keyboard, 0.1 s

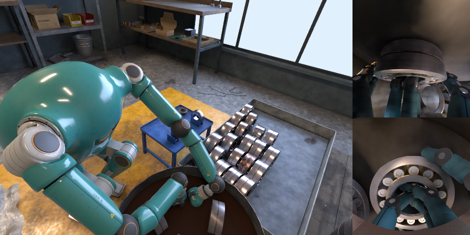R 46 910 464, 0 100 0, 85 0 53, 0, tips 0 17 136, 12 -14 138, -12 -15 137. L 53 893 465, -70 71 -9, 14 1 -99, 123, tips 0 69 146, 12 -70 146, -12 -71 146. Base. Camera 1114, 3 60 80, 100 -5 0

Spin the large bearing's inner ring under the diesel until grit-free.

R> q10 L> x15
